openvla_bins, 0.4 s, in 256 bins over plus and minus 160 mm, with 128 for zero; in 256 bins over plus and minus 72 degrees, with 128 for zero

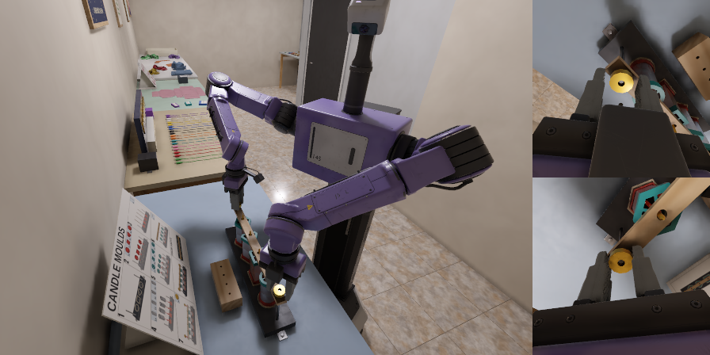R -103 92 936, -2 85 52, -29 50 -82, 29. L 34 271 643, -3 85 52, -86 -29 42, 40. Base. Camera 718, 3 -85 -52

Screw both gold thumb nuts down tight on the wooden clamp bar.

128 128 128 128 128 128 1 128 129 128 128 128 128 110 128 128 128
